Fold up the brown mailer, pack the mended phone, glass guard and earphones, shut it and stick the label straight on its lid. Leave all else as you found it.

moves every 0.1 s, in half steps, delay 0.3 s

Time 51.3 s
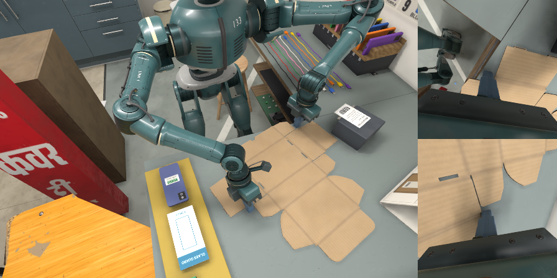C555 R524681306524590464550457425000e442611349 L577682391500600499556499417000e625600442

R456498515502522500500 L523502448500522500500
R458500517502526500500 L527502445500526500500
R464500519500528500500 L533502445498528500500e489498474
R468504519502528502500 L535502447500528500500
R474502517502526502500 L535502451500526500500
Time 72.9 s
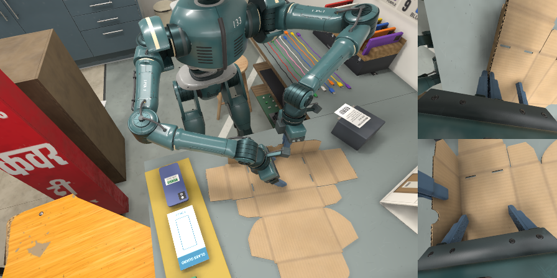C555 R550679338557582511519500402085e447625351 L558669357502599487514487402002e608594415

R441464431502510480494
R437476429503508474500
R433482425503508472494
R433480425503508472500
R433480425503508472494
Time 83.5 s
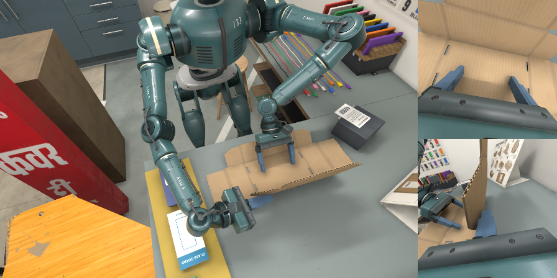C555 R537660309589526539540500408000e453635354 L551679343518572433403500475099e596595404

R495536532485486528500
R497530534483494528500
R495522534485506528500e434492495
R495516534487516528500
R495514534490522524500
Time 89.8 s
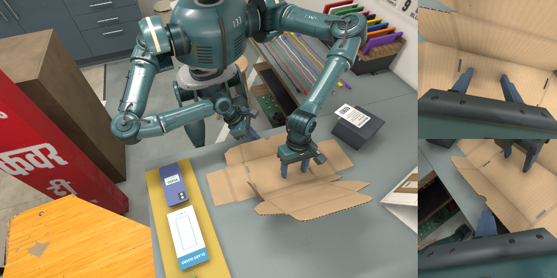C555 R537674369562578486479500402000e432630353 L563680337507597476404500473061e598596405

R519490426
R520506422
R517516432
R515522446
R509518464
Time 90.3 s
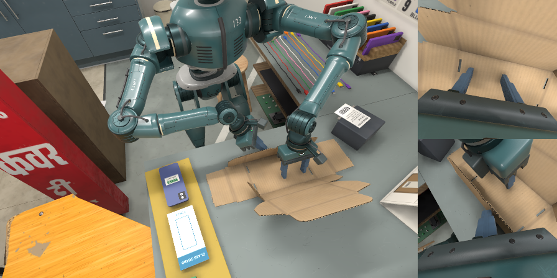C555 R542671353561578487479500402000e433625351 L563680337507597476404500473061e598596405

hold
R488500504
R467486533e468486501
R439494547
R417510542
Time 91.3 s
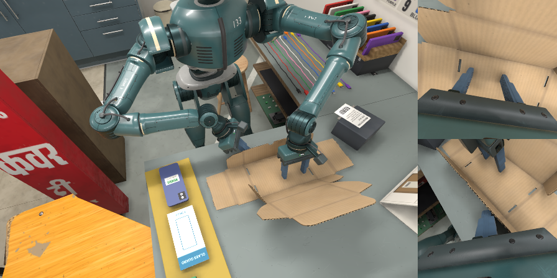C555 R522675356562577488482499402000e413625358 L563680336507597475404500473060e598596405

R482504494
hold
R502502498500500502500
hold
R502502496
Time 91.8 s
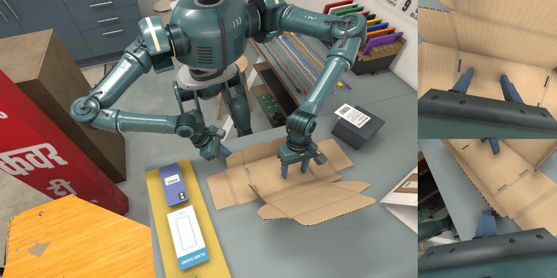C555 R511677354564576493489500401000e401623364 L563680336507597475404500473060e598596405

R504502476500490500500
R509502448500478502500e518482484
R521498430500472502500
R535494433500472502500
R553494453500470502500
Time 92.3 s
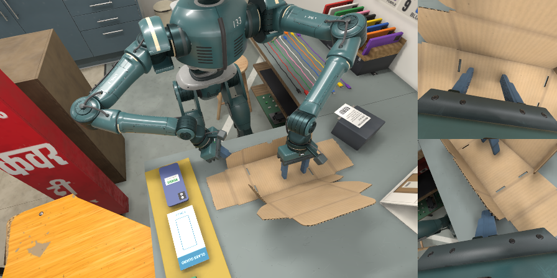C555 R512677349564577497496499400000e403621362 L563680336507597475404500473060e598596405

R568494475500468502500
R568496501500472504500
R556498517500476502500
R536500517500484500500
R514504508500494500500
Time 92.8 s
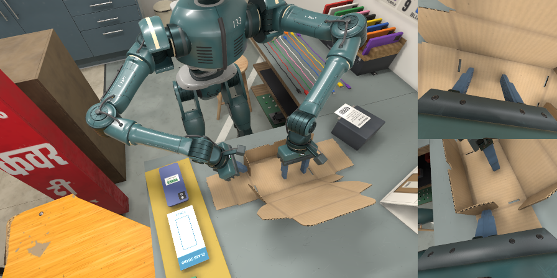C555 R526675340560578515523500403000e421622354 L563680336507597475404500473060e598596405

R486490488498500506500
R463472469496500514500 L500530506502502502494
R477450458494500518500 L504504510
R513436456494500518513 L510468516504500502494
R552448477494500520500 L517438526502490506494e527458535
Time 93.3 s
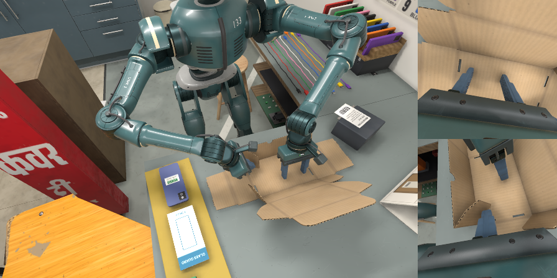C555 R526672340555582517530500405000e424620352 L563680336507597475404500473059e598596405

R576474501494500524525e606456484 L523424536502480512500e537454547
R578506514494500522500 L527438545504474516494
R566524513494502518521 L525452544504472518500
R540540509496502510500 L523458544504470520494
R516550504498500504518 L523458542504470520500
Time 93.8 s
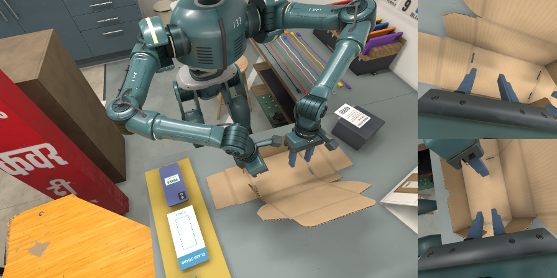C555 R539663335539591513531500405027e445610349 L568667344502598478408493462042e606588415

R502562500 L525464548504470520494
R500564500500500500511 L523470558502472520500
R500558500 L519486572500476522494
R500548500 L514506584498482524500e550520601
R500532500 L512526588495486526494e546534607
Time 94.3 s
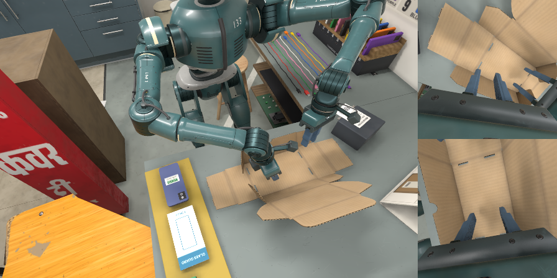C555 R544676336534593511530500405060e453615349 L574657357489597480424479438030e617585431

L510540580494490524500e538546603
L509564550494492518494e523546566
L506584516496494512500e512554520
L504588492498496508496e506550492
L506576488498496506500
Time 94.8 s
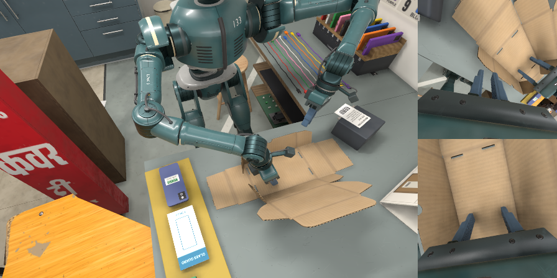C555 R544680336535593510530499405060e453617350 L577664378472592472439461431012e628594456

L504546492498498504497
L502520496
L500504496
hold
hold
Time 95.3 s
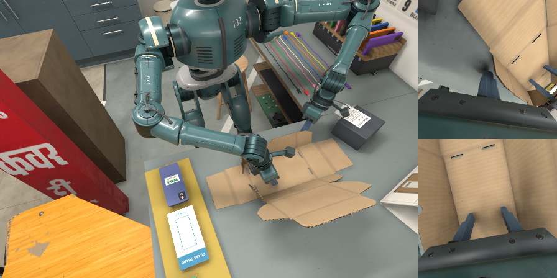C555 R544680336535593511530500405060e453617350 L578679376469590469443456430000e628603454

hold
R496520500500506502500
R490520500500512502500
R486520500502514502500
R484520500502514502500
hold
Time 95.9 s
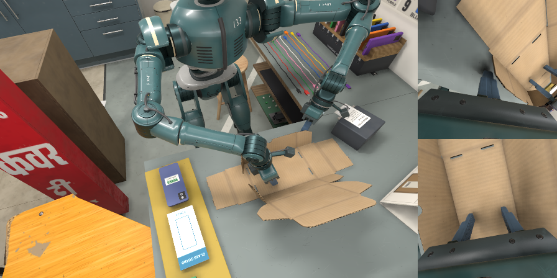C555 R544680336536593509527499404060e452617350 L578680376469590469443456430000e628603454

hold
hold
R494524500500502504500 L511492470502500504500
R498526498 L519484442502502510500
L511484426500504516500
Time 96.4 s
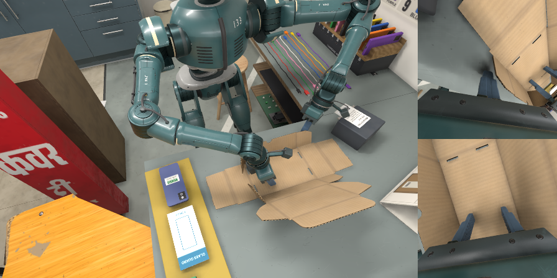C555 R543680336537593507521499402060e450617349 L578679376469590469443456430000e628603454

L497488426498504520500
R498526498500502504500 L473488433496504524500
L453490445494502524500
L443494465494502522500e489514468
L448498485496502516500
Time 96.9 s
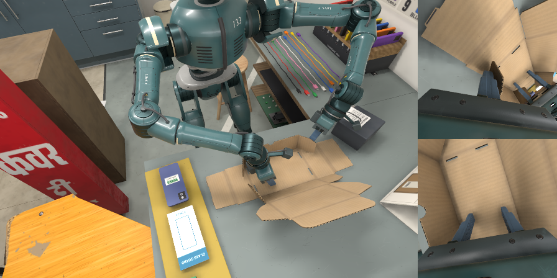C555 R543680336536593507520499402060e451617349 L577675360454584470448448432000e626606443

L470502495498502510500
L496502500500498504500
L540494503500486500500
L580486502502476498500
L600482482502476498500
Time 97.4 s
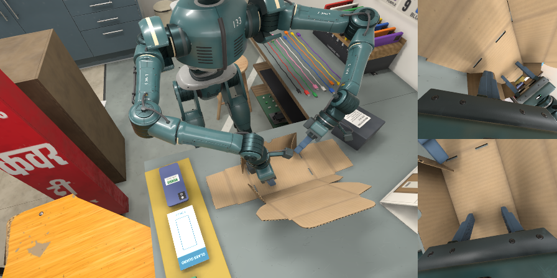C555 R543680336536593507520500402060e451617349 L568674355444577468454440435000e625608439

L603482458502478500500
L599488440498480502500
L591498430494484506500e491512468
L574510417492488510500
L554522409490492512500
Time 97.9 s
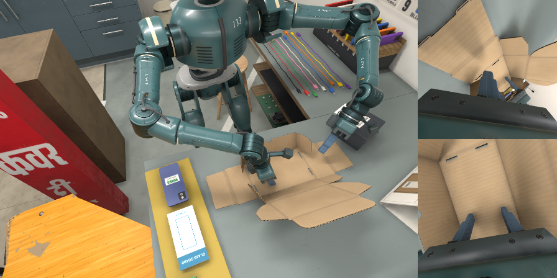C555 R543680336536593507520499402060e451617349 L592669348452577458468440427000e626608443

L520538408490498510500
L488548416490504508500
L453550447494512506500
L438544483498516502500
L450512521500516500500
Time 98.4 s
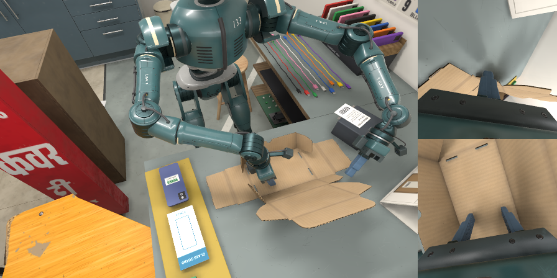C555 R543680336536593507520499402060e451617349 L602675326447568449477431431000e617619425

L459488547500514500500
L463474555500510500500
L457472551500508500500e531468545
L443478529500506500500
L434486507500506500500
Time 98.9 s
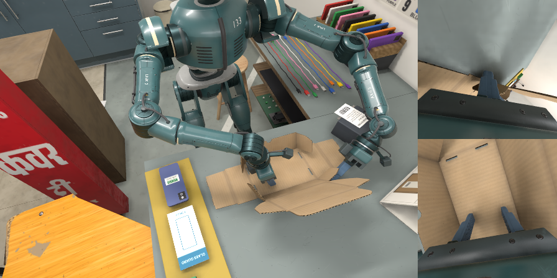C555 R543680336536593507520499402060e451617349 L589676332440567455470430435000e619620429

L438494489500506502500
L454502479502506502500
L474504481
L496502494502502498500
L534498513506506488500
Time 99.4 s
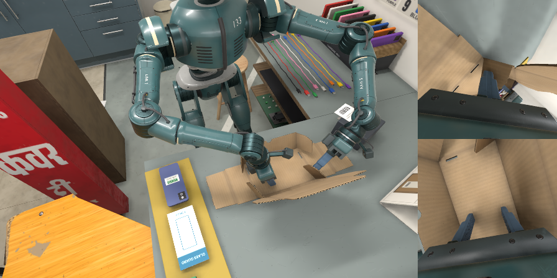C555 R543680336536593507520499402060e451617349 L575673334438567459467430437000e619616428

L563492529510512478510
L567492543511516474500
Re500510502 L555494553509520472518e514462522
L543498555507524472500
L539498551507526470526
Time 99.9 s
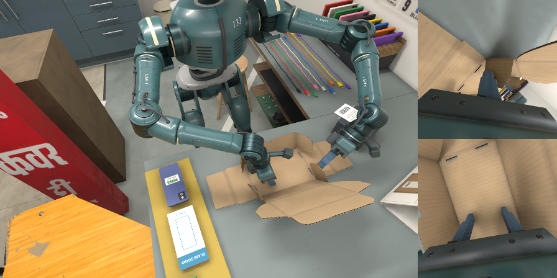C555 R543680336536593507520499402060e451617349 L584671340445577467453439436000e620611430

L537504541509526472500
L539508531509524472523
L540512523507524472500
L538514517507524472513
L538516511509524472500
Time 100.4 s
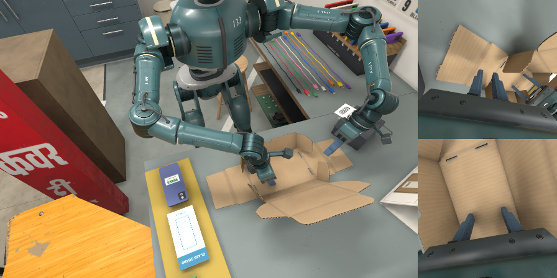C555 R543680336536593507520500402060e451617349 L594671352462591483426458447029e622604434

L538516509509524472508
L538516509507526472500
L536514509507524474500e492486490
L524510504504514482500e494488492
Le496492494
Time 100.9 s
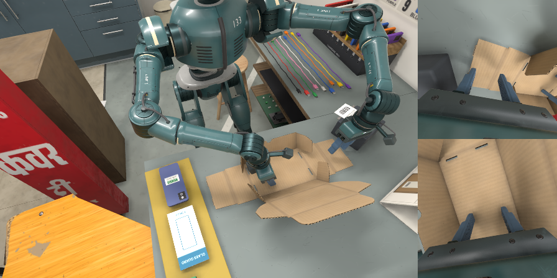C555 R543680336536593507520499402060e451617349 L604674356484598494408483465050e621602431

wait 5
L500504498
hold
hold
hold
L500520496
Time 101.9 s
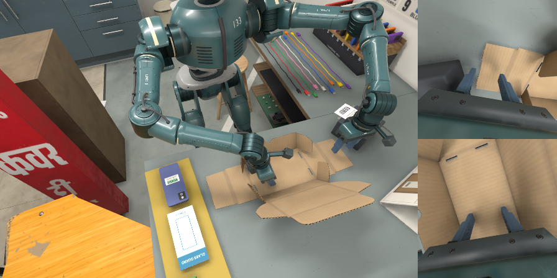C555 R543680336536593507520499402060e451617349 L607675357491600497405491470050e620600430

L498534496500502500500
L498534496
L498524496
R502526500 L492512494500500506500
R506528502 L482504492498500510500
L474506489
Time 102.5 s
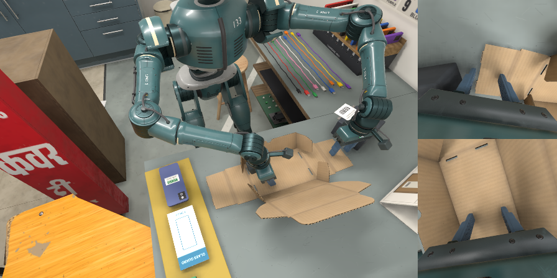C555 R543680336536593507520499402060e451617349 L607681357491600497405491471050e619602429

L474506489
L476506490
L476506492
L478502492
L478498492
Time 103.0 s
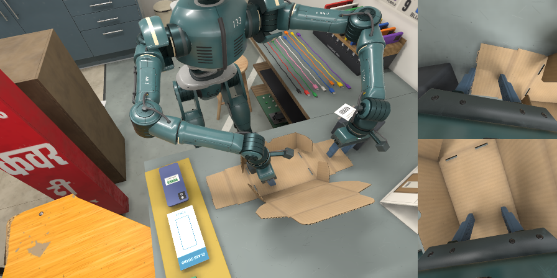C555 R543680336535594507520499402060e452617349 L605681356490599496405489470053e619603428

L478490492
L478482492
L474474489
L470468489
L466464487
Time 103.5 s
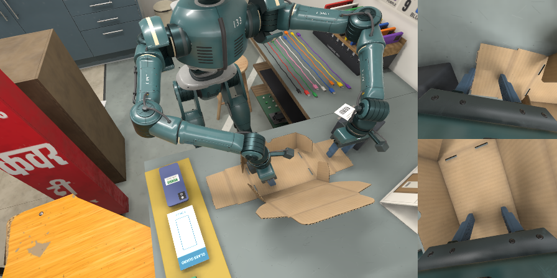C555 R543680336535594507520499402060e452617349 L605679356490599496405490471053e619602428

L462466485
L458472485
L464480487
L478484492
L490490494
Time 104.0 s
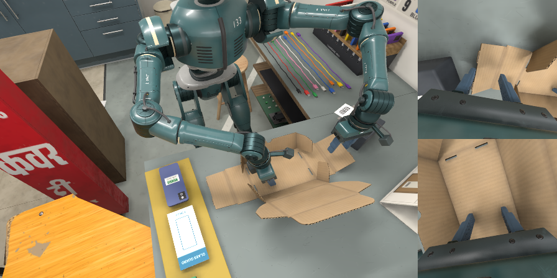C555 R543680336535593507520499402060e452617350 L600670354490599496405489471051e618598427

R500526500 L510490500500500504500
R498526500 L532494507500500502500e508494514
L556526513502500496500e510506516
R498526500 L562560515504500490500e508520510
L538574509e502526498
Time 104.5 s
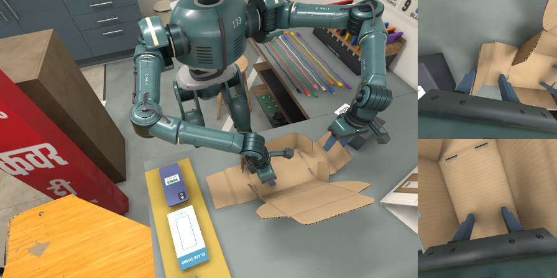C555 R543680336535593507520499402060e451617349 L598666354487599496405486471050e619596429

L506562500
L492538496
hold
hold
hold
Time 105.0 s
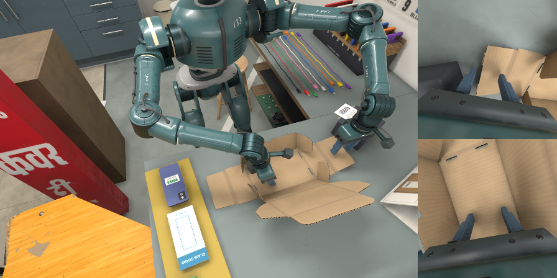C555 R543680336536593507520499402060e451617349 L606679356491600498405491471050e619602428

L490496494498500506500
L478490492498500510500
L474480489498500508500
L472470489
L462466487
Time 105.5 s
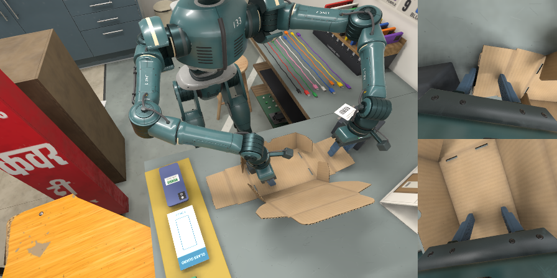C555 R543680336536593507520499402060e451617349 L604678355488599496405488471051e619602428

L460472487500500502494
L474482489
L490488494500500502494
hold
L500500498500500500494
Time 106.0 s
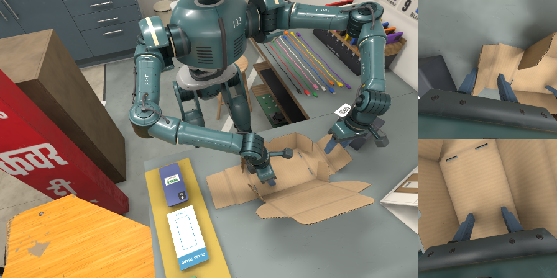C555 R543680336536593507520499402060e451617349 L597670353487599496405486471045e618598427

L500502498
L500502498502500500494
hold
L500504496500500500494
hold
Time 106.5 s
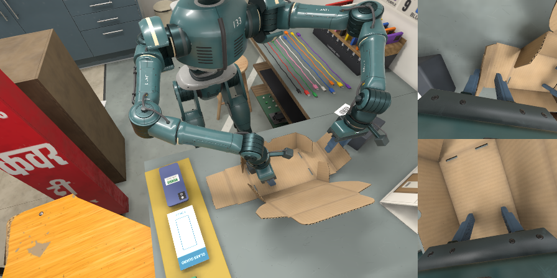C555 R543680336536593507520499402060e451617349 L597669353487599496405486471028e618598427

L500504498500500500494
hold
L500504498500500500494
hold
L500502498500500500497
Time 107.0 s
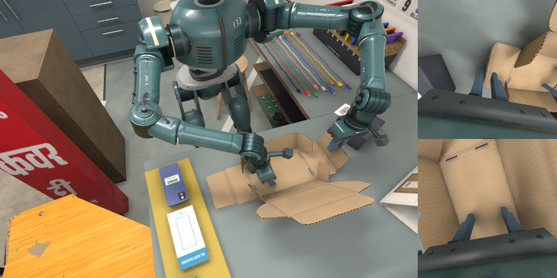C555 R543680336536593507520499402060e451617349 L596669353487599496405486471016e618598427

hold
L500504498502500502497
hold
L502504498500500500500
hold
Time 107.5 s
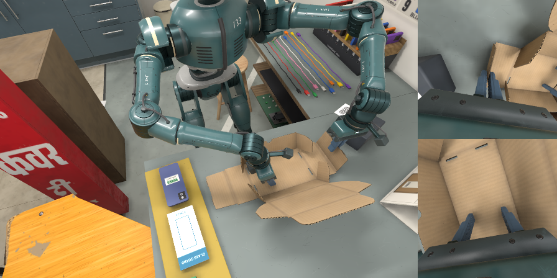C555 R543680336536593507520499402060e451617349 L596669353487599496405486471002e618598427

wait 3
L500500498
L496488496504500490500
L490476494506500480500
L482464492506498476500
L478458490506498478500e471460471
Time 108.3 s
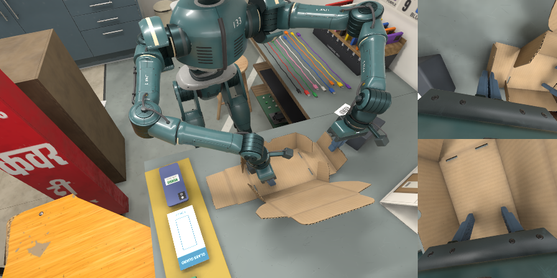C555 R543680336536593507520499402060e451617349 L596668353489599496405488471002e617597426

L470458487506500478500e463458465
L464460485506500478500
L460464483506500478500
L456470483506500480500
L456476483506500484500
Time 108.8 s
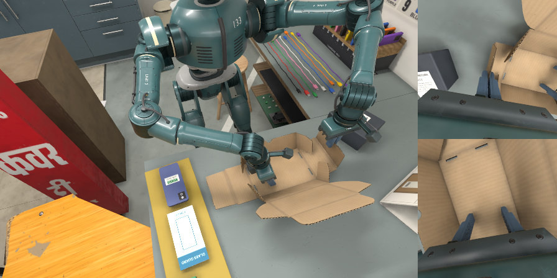C555 R543680336536593507520499402060e451617349 L589657351510599503405511471002e609587418

L456480483504498488500
L458486485504498490500
L460490485504500492500
L474494489
hold
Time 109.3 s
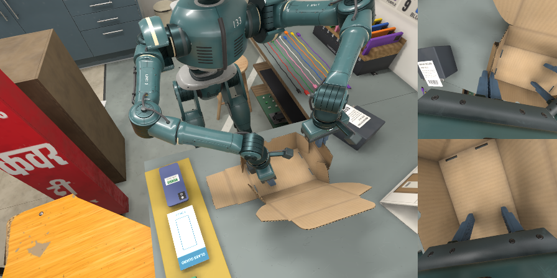C555 R543680336536593507520499402060e451617349 L577652347524597507407525472002e597583409

R498528500 L498498498500498500500
hold
hold
hold
L518500502
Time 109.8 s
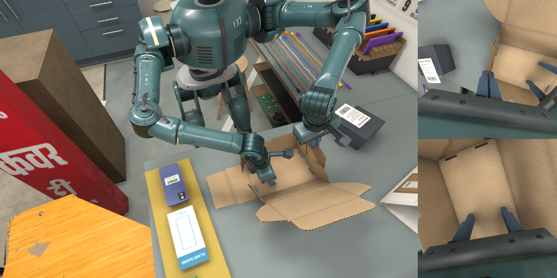C555 R543680336536593507520500402060e451617349 L574651347527596508408528472002e594583407

L536504509
L548510513500498502500
R498520500500498502500 L544512511500498502500
R496486502500492502500 L528508507e516500514
R496448502500486504512 L512502502e502496504
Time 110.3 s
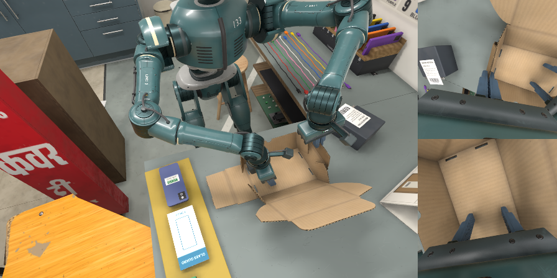C555 R543680336536593507520500402060e451617349 L580652348525596507408526472002e598584410

R494412500498486508500 Le496496498
R486406500496490516523
R480422496494494522500
R470442489492498524520
R448466481491500528500
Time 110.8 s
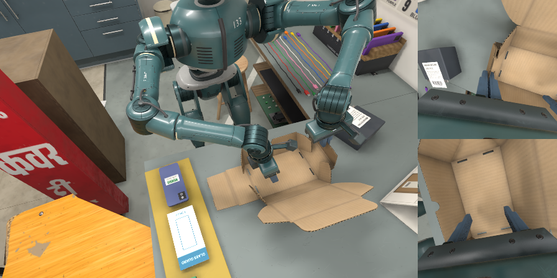C555 R541666336529595509528500404081e452608349 L583653349525596508408526471002e600583411

R428484475491500528514e486466502
R423500470493500526500e476474502
R432506475496500520500
R460506483498500512500
R486504494498500506500
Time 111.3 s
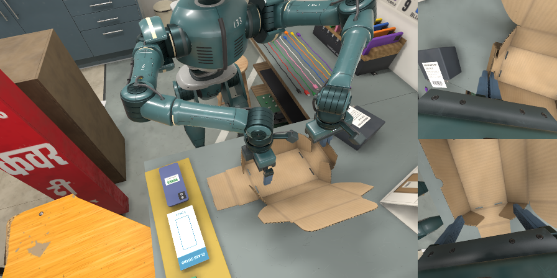C555 R527657331506600501529500404110e451598350 L583653349525596508408526471002e600584411

hold
hold
hold
hold
R500500502
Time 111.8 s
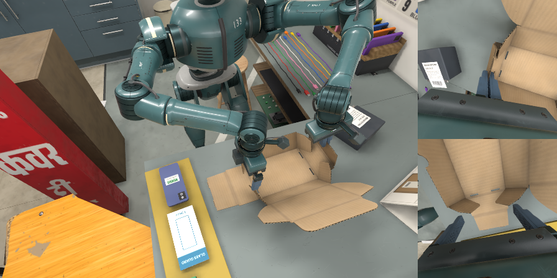C555 R522658329500600500529500404110e449597350 L583653349525596508408526471002e600584411

R500498502
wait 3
R500514498
R500528496
R500530496500498500500
R500522496500498500494
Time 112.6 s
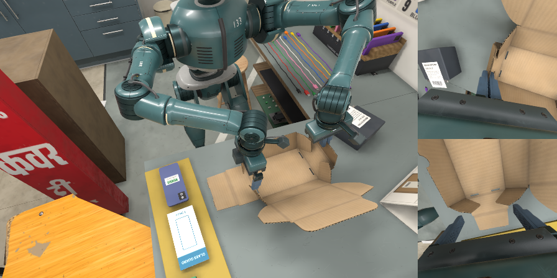C555 R522658329500600500529500404110e449598350 L583654349525596508408526471002e600584411

R502514498
R500512500500500500494
R500514504
R500518504502500500494
R500524506
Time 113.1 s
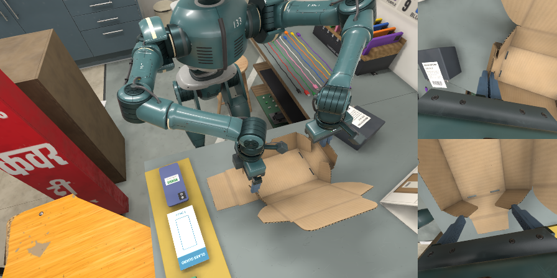C555 R522663328500600499530499405100e450600349 L583653349525596508408526471002e600584411

R498530506504498502494
R498536506
R500540506504498502494
hold
R502538508506498502494
